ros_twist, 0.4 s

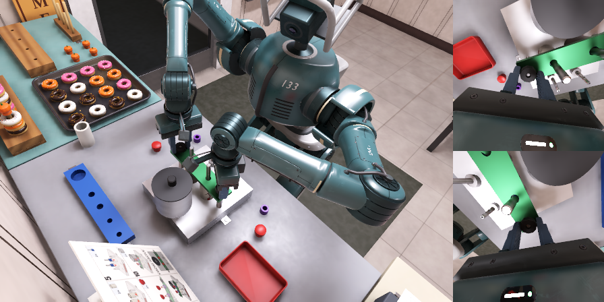R 422 -39 134, 0 0 -100, 98 -22 0, 32. L 417 137 133, 0 0 -100, -51 -86 0, 34. Base. Camera 716 426 771, -46 -45 -76, -76 64 8

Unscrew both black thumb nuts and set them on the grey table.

right_twist: {linear: {x: -0.001, y: 0.000, z: 0.002}, angular: {x: 0.00, y: 0.00, z: 1.96}}
right_gripper: {position: 0.021}
left_twist: {linear: {x: 0.000, y: 0.001, z: 0.002}, angular: {x: 0.00, y: 0.01, z: 1.98}}
left_gripper: {position: 0.021}
cmd_vel: {linear: {x: 0.000, y: 0.000}, angular: {z: 0.000}}
